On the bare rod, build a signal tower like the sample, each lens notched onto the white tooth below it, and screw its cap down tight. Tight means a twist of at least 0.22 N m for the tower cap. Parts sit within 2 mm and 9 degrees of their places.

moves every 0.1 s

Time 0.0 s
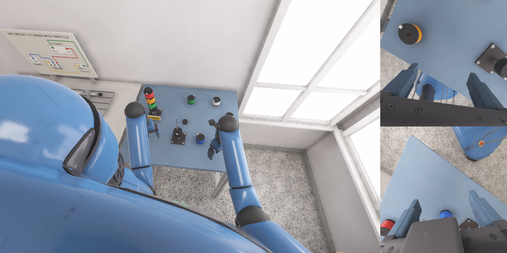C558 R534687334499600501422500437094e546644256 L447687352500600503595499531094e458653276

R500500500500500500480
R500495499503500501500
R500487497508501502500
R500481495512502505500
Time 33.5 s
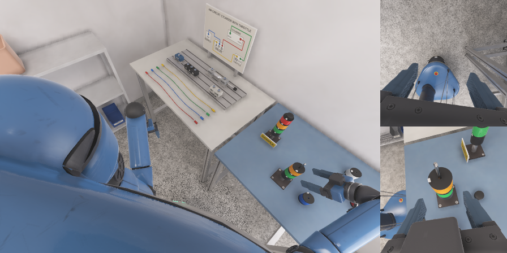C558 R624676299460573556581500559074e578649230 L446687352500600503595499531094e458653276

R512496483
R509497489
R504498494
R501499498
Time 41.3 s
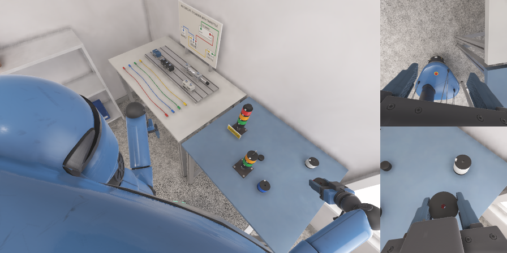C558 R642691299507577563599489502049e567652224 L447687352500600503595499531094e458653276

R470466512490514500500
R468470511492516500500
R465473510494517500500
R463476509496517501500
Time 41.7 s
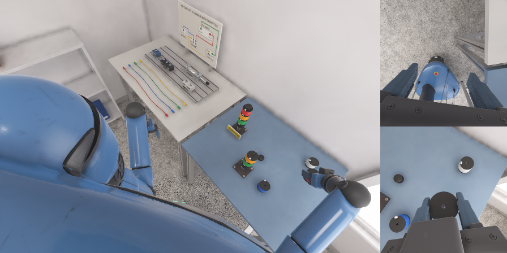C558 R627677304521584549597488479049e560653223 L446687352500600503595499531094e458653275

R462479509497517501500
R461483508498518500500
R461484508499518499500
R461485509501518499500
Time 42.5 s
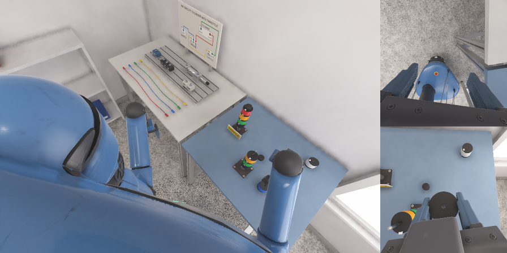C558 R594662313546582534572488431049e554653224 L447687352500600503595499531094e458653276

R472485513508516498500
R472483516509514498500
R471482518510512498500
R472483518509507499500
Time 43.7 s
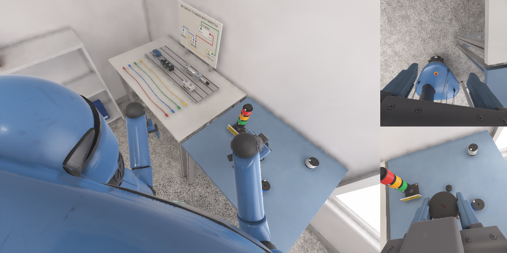C558 R573652325557573537554501416049e549651237 L446687352500600503595499531094e458653276

R500514499
R500514500
R500511500
R500510499
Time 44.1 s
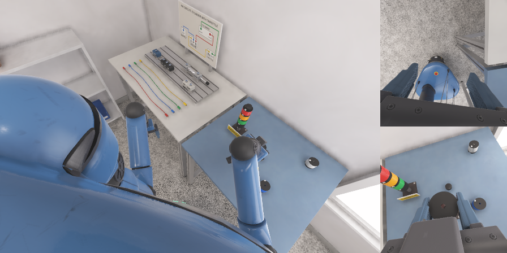C558 R573658325557573537554501416049e550652234 L446687352500600503595499531094e458653276

R500511499
R500516500
R500520500
R500518500
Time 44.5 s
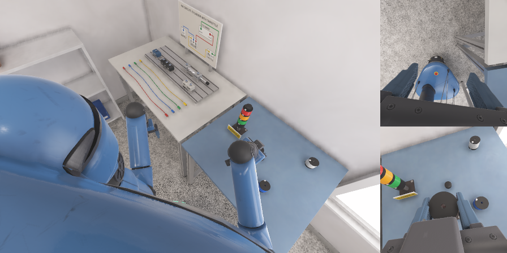C558 R573665325557573537554501416049e550652231 L447687352500600503595499531094e458653276

R500514499
R500509500
R500506500
R500503500
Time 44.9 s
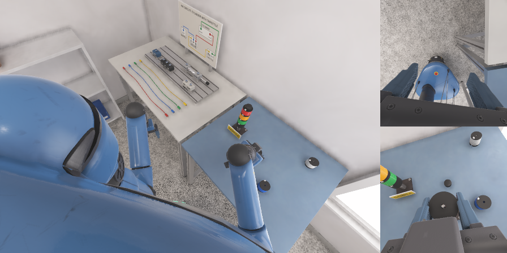C558 R573670325557573537554501416049e550653229 L446687352500600503595499531094e458653276

hold
hold
R500500500500501500525
R500499500
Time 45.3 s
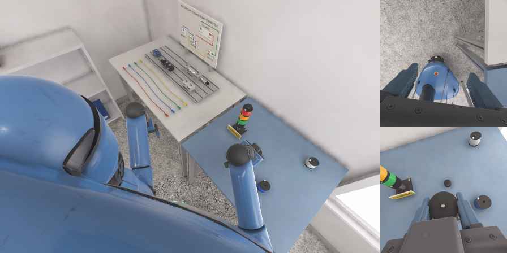C558 R573670325558573536553500415049e550653229 L446687352500600503595499531094e458653276

hold
hold
hold
hold
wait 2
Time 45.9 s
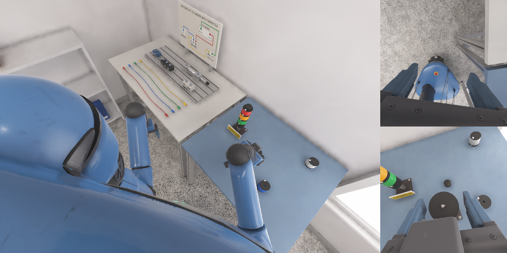C558 R573670325558573536553501415074e550653229 L446687352500600503595499531094e458653276

R497489498
R495477496500499500500
R503469498502499501500
R514468501503498502500
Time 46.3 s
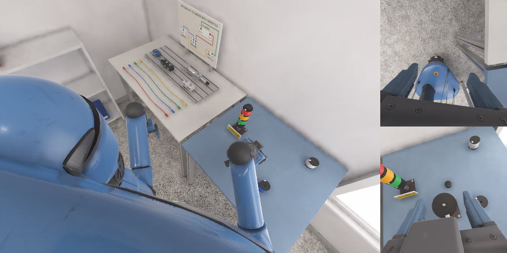C558 R572663324557573537554501416074e550652231 L446687352500600503595499531094e458653276

R529482505498494502500
R540499508491490501500
R541509508487488500500
R536515505487487501500
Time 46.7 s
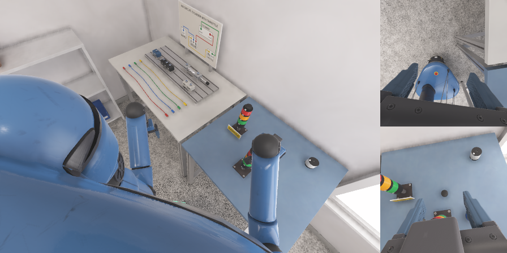C558 R588658327550578537565495424074e554651236 L446687352500600503595499531094e458653276

R530519504488487502500
R524522503488487502500
R517524504488486502500
R511525505488486503500
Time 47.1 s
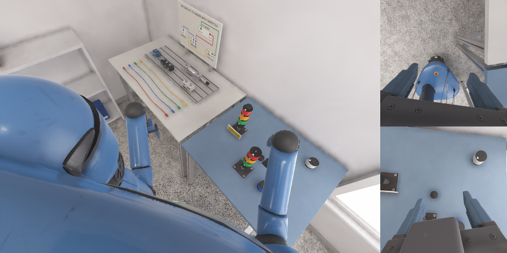C558 R599668329540587531580484441074e558650240 L446687352500600503595499531094e458653276

R506525506489486504500
R502525507490485505500
R499524508491485505500
R498524508492485506500
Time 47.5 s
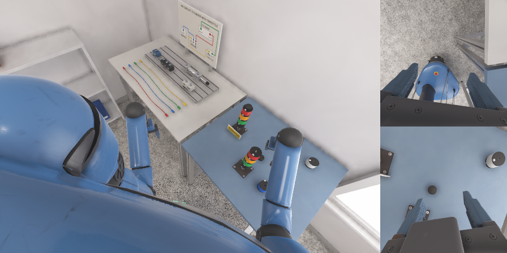C558 R600680332527593524592483464074e561648245 L446687352500600503595499531094e458653275

R496523509492485506500
R496523508492485506500
R495523508492486507500
R495525507491487508500
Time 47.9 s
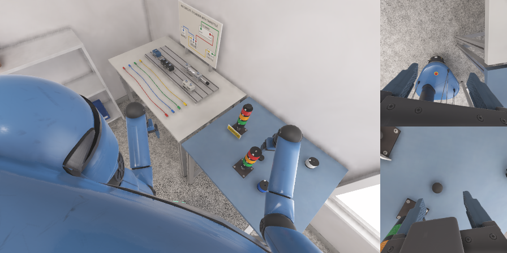C558 R599690336513598516599489488074e565645252 L447687352500600503595499531094e458653276

R495527505489490508500
R496527502488493508500
R498521500492496505500
R499515500496499502500
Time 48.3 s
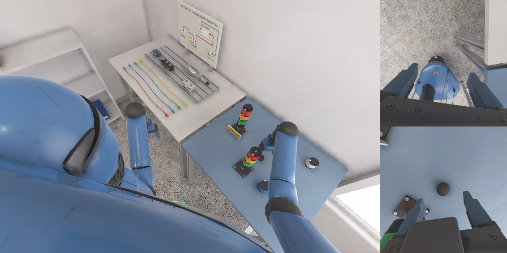C558 R597702337501600501600499501074e569640261 L446687352500600503595499531094e458653275

R499508499
hold
R500499499500500500500
hold
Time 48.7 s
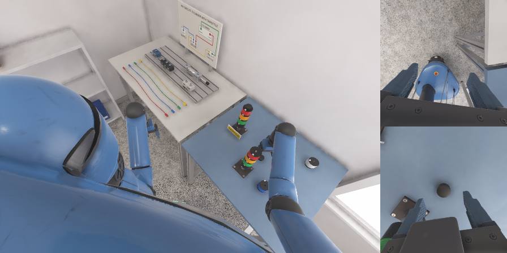C558 R597704337500600500600500500074e569639263 L447687352500600503595499531094e458653276

R500502501500500500482
R500510501
R501518500
R501520500501500500500
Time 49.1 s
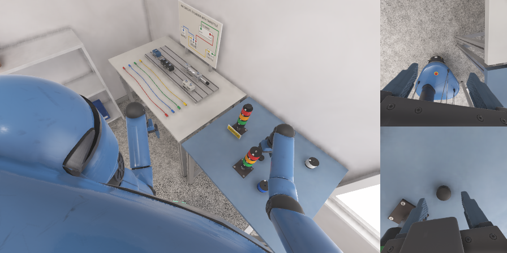C558 R597708337500600500600500500059e570638263 L446687352500600503595499531094e458653275

R500517501502500499500
R500513500
R499510499499499500460
R500505499499500501460
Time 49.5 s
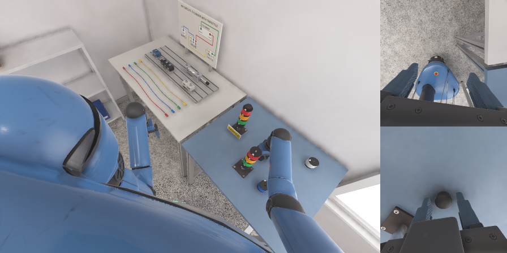C558 R597715337500600500600500501041e570638264 L446687352500600503595499531094e458653276

R500501500500501501460
R500500500500501500490
R500500500500500500490
R500500500500500500490
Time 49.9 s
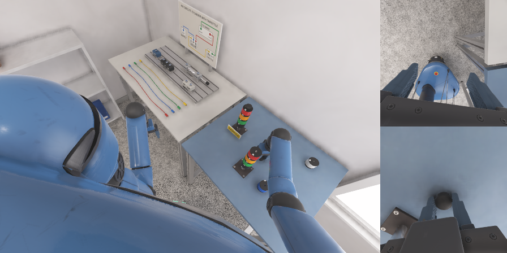C558 R597715337500600500600500500032e570638265 L446687352500600503595499531094e458653276

hold
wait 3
R500489500
R500478501501499500500
R501472505504498498500
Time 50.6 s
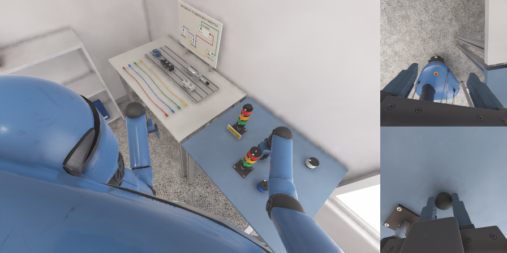C558 R597710338500600501600500501032e569639263 L446687352500600503595499531094e458653275

R502470509506495497500
R502472514504490498500
R503475517500485499500
R504478518497483500500
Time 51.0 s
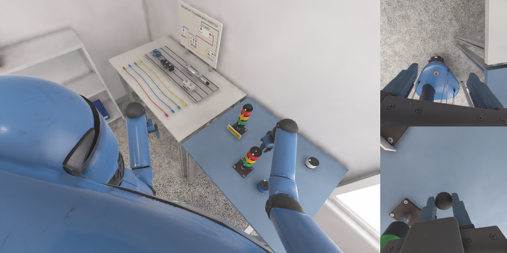C558 R598698344503600506599496515032e570638265 L447687353500600503595499531094e458653276

R505480516496483501500
R506480514497482501500
R506478512498482500500
R507476510498483500500
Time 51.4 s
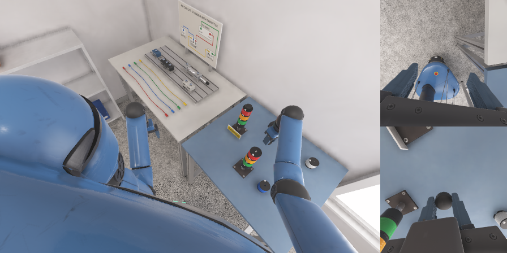C558 R601689350501600502591499542032e573630273 L446687352500600503595499531094e458653275

R508475509499483500500
R509474508500482500500
R509474508500482499500
R509474507500483499500
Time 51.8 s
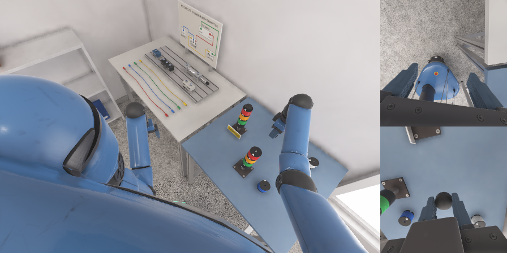C558 R604678354501600501576499565032e576625278 L446687352500600503595499531094e458653276

R508473506500483500500
R507474506500482500500
R507474507499483500500
R506474508498485501500
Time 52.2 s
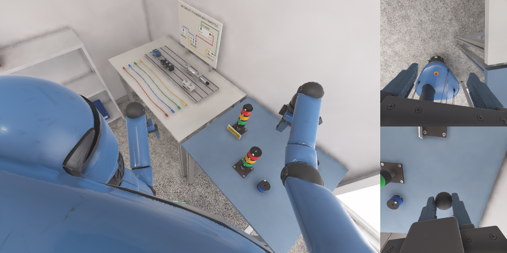C558 R608666357501600501556499583032e579619283 L446687352500600503595499531094e458653276

R505475509498487501500
R503479509499492500500
R502484508501497499500
R501492504
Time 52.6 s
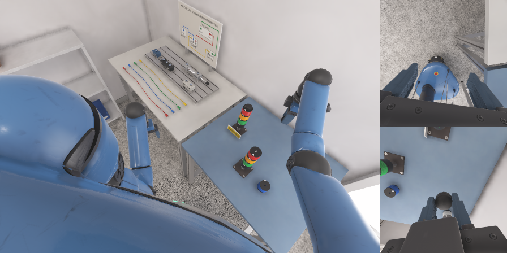C558 R609657360500600499545501589032e580612287 L446687352500600503595499531094e458653275

R500497501
R500500500500500500500
R500500500
hold
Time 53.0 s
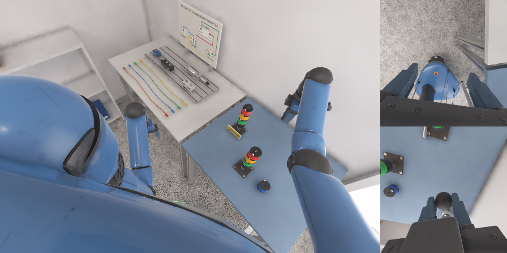C558 R610656361500600500544500590032e580611288 L446687352500600503595499531094e458653276

B493502500
B481505500
B468509500
B458513500
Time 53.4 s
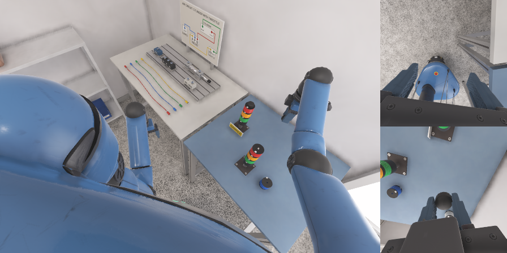C558 R609657360500600499544501590032e578611285 L445687351499600502595500531094e455653273

B450516500
B444517500
B443517499
B446516499
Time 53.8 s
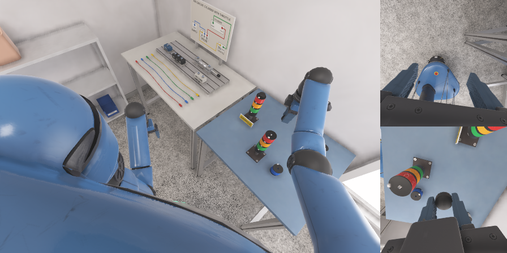C558 R610656361501600500544500590032e579611286 L447687353500600503595499531094e456653274

B451514500
B458512500
B469509500
B482506500
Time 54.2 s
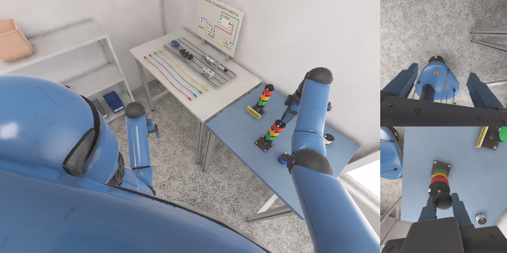C558 R610656361501600500544499590032e580611288 L447687353500600503595499531094e458654275

hold
hold
R504504504499500501500
hold
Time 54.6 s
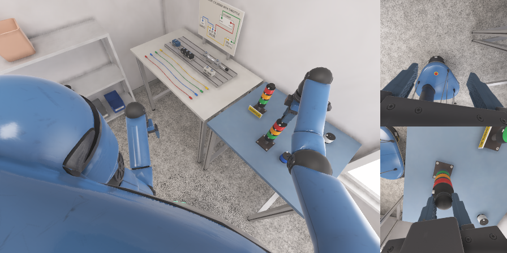C558 R609657361500600500544500590032e580611287 L446687352500600503595499531094e457653275

hold
hold
hold
hold
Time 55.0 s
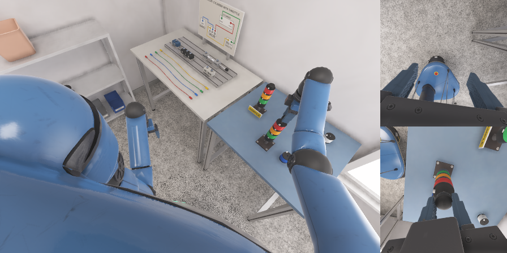C558 R610656361500600500544500590032e581611289 L447687353500600503595499531094e458653276

hold
hold
R500504500
R498506499
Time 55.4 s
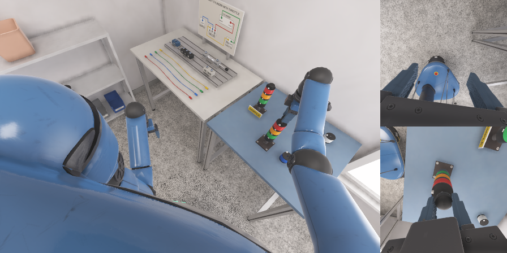C558 R609657361500600500544500590032e580611287 L446687352500600503595499531094e457653275

R497504499
hold
hold
hold
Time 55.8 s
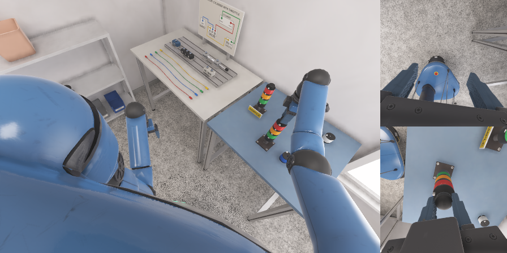C558 R609658361500600500544500590032e580611288 L447687352500600503595499531094e458653276

R501504500
R501507499501499501500
R500506499
R500504500
